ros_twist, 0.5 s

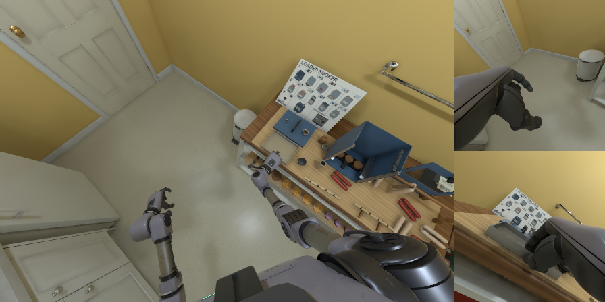R 420 -405 30, 33 -56 -76, 39 -66 64, 0, tips 15 40 122, 21 53 125, 5 53 125, -11 40 63, -27 37 57. L 362 237 126, 2 -27 -96, -99 -13 1, 36, tips 15 -11 124, 24 -81 126, 5 -43 74, -11 -40 66, -27 -38 59. Base. Camera 213 -19 935, 34 -12 -93, -33 -94 0

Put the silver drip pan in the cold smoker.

right_twist: {linear: {x: 0.000, y: 0.000, z: 0.021}, angular: {x: 0.00, y: 0.00, z: 0.00}}
right_gripper: {position: 0.000}
right_thumb: {thumb_x: 0.000, thumb_y: 0.000, thumb_z: 0.000}
right_index: {index_x: 0.000, index_y: -0.003, index_z: 0.000}
right_middle: {middle_x: 0.000, middle_y: -0.002, middle_z: -0.001}
right_ring: {ring_x: 0.000, ring_y: 0.002, ring_z: -0.010}
right_little: {little_x: 0.000, little_y: 0.002, little_z: -0.007}
left_twist: {linear: {x: 0.000, y: 0.000, z: 0.000}, angular: {x: 0.00, y: 0.00, z: 0.00}}
left_gripper: {position: 0.036}
left_thumb: {thumb_x: 0.000, thumb_y: 0.000, thumb_z: 0.000}
left_index: {index_x: 0.000, index_y: 0.000, index_z: 0.000}
left_middle: {middle_x: 0.000, middle_y: 0.000, middle_z: 0.000}
left_ring: {ring_x: 0.000, ring_y: 0.000, ring_z: 0.000}
left_little: {little_x: 0.000, little_y: 0.000, little_z: 0.000}
cmd_vel: {linear: {x: 0.000, y: 0.000}, angular: {z: 0.000}}
